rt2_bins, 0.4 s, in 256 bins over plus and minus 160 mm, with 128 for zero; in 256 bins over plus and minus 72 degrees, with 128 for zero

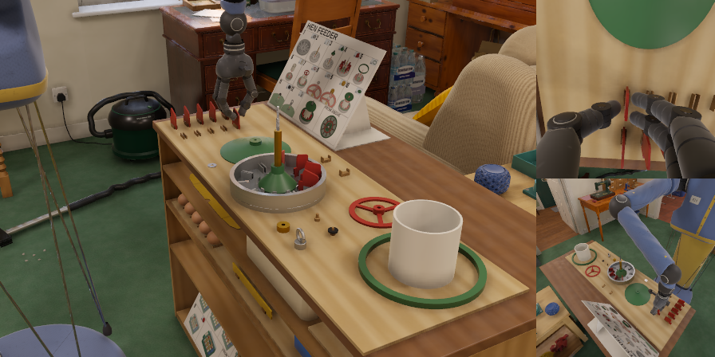R 707 147 60, 0 0 -100, -100 -3 0, 13, tips 0 -18 177, 15 17 179, -15 17 178. Base. Camera 66 -1439 706, 38 81 -46, 90 -43 -1

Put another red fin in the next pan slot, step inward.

0 128 128 128 128 128 128 251 128 132 128 128 123 127 128 125 128 128 128 128
